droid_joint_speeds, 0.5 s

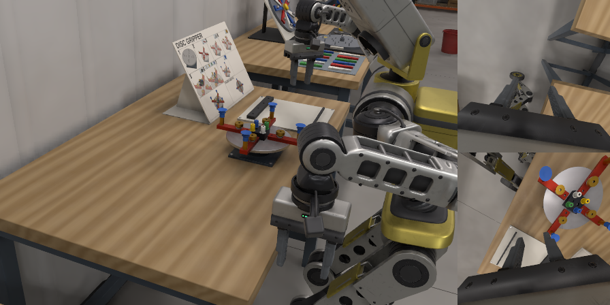R joints 121 60 -91 124 -63 102 111, 320 -221 212, 0 0 -100, 70 71 0, 40. L joints 82 137 -68 115 -77 103 -108, 107 548 162, 0 -1 -100, 100 1 0, 61. Torso joints 335. Base. Camera 12 1158 662, 32 -83 -45, -92 -38 5

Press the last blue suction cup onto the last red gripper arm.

done
